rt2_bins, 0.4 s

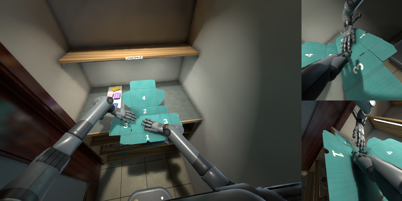R 511 -74 809, 19 27 -94, 63 71 33, 28, tips 58 103 74, 33 143 96, 6 153 101, -22 144 97. L 591 150 874, 0 8 -100, -1 100 8, 28, tips 58 -103 74, 33 -142 96, 6 -152 103, -22 -144 97. Base. Camera 128 -10 1525, 71 -9 -70, -13 -99 0

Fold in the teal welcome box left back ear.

0 128 128 128 128 128 128 220 128 128 128 128 128 128 128 128 128 128 128 128 127 115 132 127 128 128 180 128 128 128 128 127 128 128 127 127 128 130 130 128 128 128
